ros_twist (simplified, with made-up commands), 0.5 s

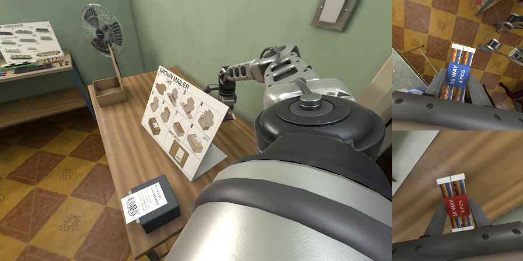R 317 -687 63, 1 0 -100, 61 -79 0, 45. L 375 293 327, 0 0 -100, -94 -34 0, 45. Base. Head -58 42. Camera 84 -71 551, 39 -63 -67, -85 -53 0

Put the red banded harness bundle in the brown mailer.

right_twist: {linear: {x: 0.000, y: -0.001, z: 0.039}, angular: {x: 0.00, y: 0.00, z: 0.00}}
right_gripper: {position: 0.035}
left_twist: {linear: {x: 0.000, y: 0.000, z: 0.000}, angular: {x: 0.00, y: 0.00, z: 0.00}}
left_gripper: {position: 0.035}
cmd_vel: {linear: {x: 0.000, y: 0.000}, angular: {z: 0.000}}
head: {pan: 0.00, tilt: 0.00}
